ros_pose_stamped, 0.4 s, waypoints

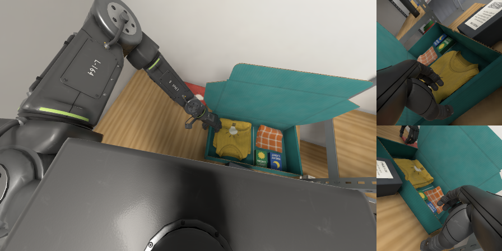R 107 -434 987, 17 5 -98, 94 30 18, 66, tips 13 0 104, 18 78 106, 3 78 105, -11 78 102, -24 80 90. L 360 -56 917, -2 -6 -100, 4 100 -6, 37, tips 12 -15 105, 17 -64 106, 3 -64 105, -11 -65 102, -23 -66 92. Base. Camera 111 8 1490, 40 7 -91, 18 -98 0
right_pose: {position: {x: 0.1074, y: -0.4339, z: 0.9867}, orientation: {x: 0.586, y: 0.805, z: 0.072, w: 0.052}}
right_gripper: {position: 0.0656}
right_thumb: {thumb_x: 0.0125, thumb_y: 0.0002, thumb_z: 0.1045}
right_index: {index_x: 0.0180, index_y: 0.0784, index_z: 0.1056}
right_middle: {middle_x: 0.0032, middle_y: 0.0783, middle_z: 0.1054}
right_ring: {ring_x: -0.0108, ring_y: 0.0784, ring_z: 0.1020}
right_little: {little_x: -0.0235, little_y: 0.0795, little_z: 0.0901}
left_pose: {position: {x: 0.3601, y: -0.0565, z: 0.9169}, orientation: {x: -0.019, y: -0.999, z: 0.030, w: 0.011}}
left_gripper: {position: 0.0365}
left_thumb: {thumb_x: 0.0123, thumb_y: -0.0147, thumb_z: 0.1046}
left_index: {index_x: 0.0174, index_y: -0.0638, index_z: 0.1055}
left_middle: {middle_x: 0.0031, middle_y: -0.0637, middle_z: 0.1052}
left_ring: {ring_x: -0.0108, ring_y: -0.0645, ring_z: 0.1021}
left_little: {little_x: -0.0227, little_y: -0.0660, little_z: 0.0921}
base: {forward: 0.0000, left: 0.0000, turn_left: 0.000}

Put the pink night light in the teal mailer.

right_pose: {position: {x: 0.1075, y: -0.4336, z: 0.9868}, orientation: {x: 0.586, y: 0.805, z: 0.072, w: 0.052}}
right_gripper: {position: 0.0658}
right_thumb: {thumb_x: 0.0126, thumb_y: 0.0000, thumb_z: 0.1045}
right_index: {index_x: 0.0180, index_y: 0.0786, index_z: 0.1055}
right_middle: {middle_x: 0.0032, middle_y: 0.0777, middle_z: 0.1054}
right_ring: {ring_x: -0.0108, ring_y: 0.0786, ring_z: 0.1020}
right_little: {little_x: -0.0236, little_y: 0.0799, little_z: 0.0902}
left_pose: {position: {x: 0.3593, y: -0.0603, z: 0.9119}, orientation: {x: -0.025, y: -1.000, z: 0.019, w: 0.002}}
left_gripper: {position: 0.0368}
left_thumb: {thumb_x: 0.0124, thumb_y: -0.0144, thumb_z: 0.1046}
left_index: {index_x: 0.0174, index_y: -0.0635, index_z: 0.1055}
left_ring: {ring_x: -0.0108, ring_y: -0.0635, ring_z: 0.1021}
left_little: {little_x: -0.0226, little_y: -0.0660, little_z: 0.0921}
base: {forward: 0.0000, left: 0.0001, turn_left: 0.000}
